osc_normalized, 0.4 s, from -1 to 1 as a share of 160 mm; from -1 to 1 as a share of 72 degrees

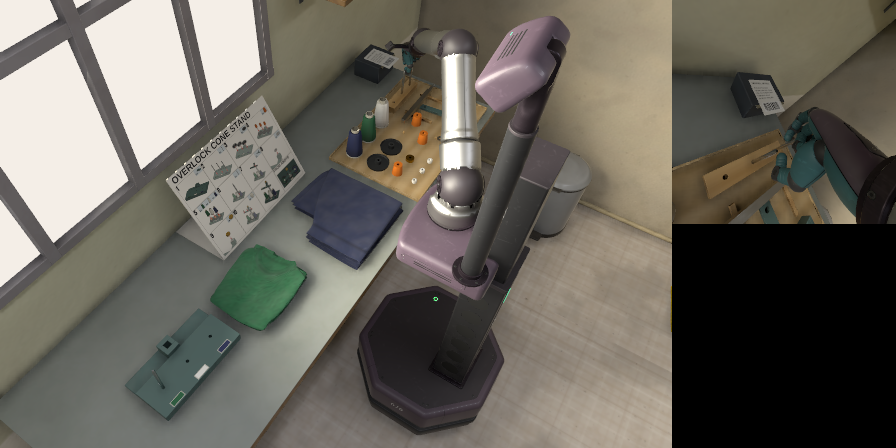R 506 -564 144, 4 -5 -100, 62 -78 7, 11, tips 18 29 106, 17 65 108, 7 44 74, -10 40 66, -21 39 59. Base. Camera -175 949 1363, 33 -51 -79, -84 -55 1

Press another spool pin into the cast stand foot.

[0.000, 0.003, -0.185, 0.000, 0.000, 0.000, 0.78, 0.000, 0.000, 0.000, 0.000, 0.000, 0.000, 0.000, 0.000, 0.000, 0.000, 0.000, 0.000, 0.000, 0.000, 0.000, 0.000, 0.000, 0.000]
